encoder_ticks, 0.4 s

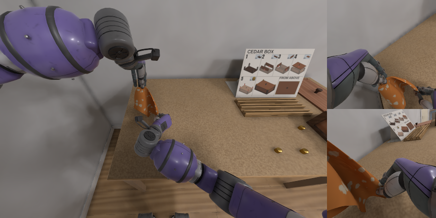R joints 46 5 -61 100 -40 -93 140, 512 27 63, 74 31 -60, 40 -92 2, 0, tips 15 39 125, 22 49 125, 3 46 125, -12 47 122. L joints 118 40 -86 115 59 -86 76, 525 86 256, 0 0 -100, -100 -2 0, 0, tips 16 -43 125, 23 -55 126, 5 -48 126, -13 -47 122. Torso joints 441. Base. Head 0 49. Camera 160 0 522, 66 0 -75, 0 -100 0
2573,2107,1350,3182,1592,990,3637,0,15,39,125,22,49,125,3,46,125,-12,47,122,3396,2500,1071,3355,2722,1074,2915,0,16,-43,125,23,-55,126,5,-48,126,-13,-47,122,441,0,0,2048,2048,2603

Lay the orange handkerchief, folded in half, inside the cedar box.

2605,2197,1367,3295,1697,985,3486,0,19,73,108,18,29,116,5,37,120,-12,48,122,3395,2501,1071,3355,2721,1075,2915,0,19,-77,109,20,-38,118,5,-38,120,-13,-47,122,442,0,0,2048,2049,2603
